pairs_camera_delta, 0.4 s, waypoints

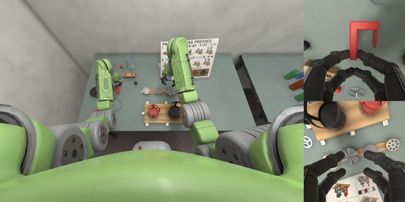R 114 -120 754, 0 48 88, -96 -23 13, 33, tips 18 -25 146, 18 25 146, -18 25 147, -18 -25 147. L -272 -133 904, -1 23 97, -95 30 -8, 7, tips 19 10 146, 18 -13 146, -18 -5 145, -18 4 145. Base. Head 0 66. Camera 853, 0 -40 -91

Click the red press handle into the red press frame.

R: position x=-43 y=-27 z=-14 rotation rx=-2.0 ry=-18.0 rz=-30.9 grip=+1 thumb thumb_x=+0 thumb_y=+0 thumb_z=+0 index index_x=+0 index_y=+0 index_z=+0 middle middle_x=+0 middle_y=+0 middle_z=+0 ring ring_x=+0 ring_y=+0 ring_z=+0 | L: position x=+45 y=-13 z=-13 rotation rx=+7.5 ry=+6.1 rz=+35.9 grip=-7 thumb thumb_x=+0 thumb_y=-25 thumb_z=-15 index index_x=+0 index_y=+37 index_z=-24 middle middle_x=+0 middle_y=+34 middle_z=-24 ring ring_x=+0 ring_y=-33 ring_z=-23 | base forward=+0 left=+0 turn_left=+0.0 | head pan=+0.0 tilt=-0.1
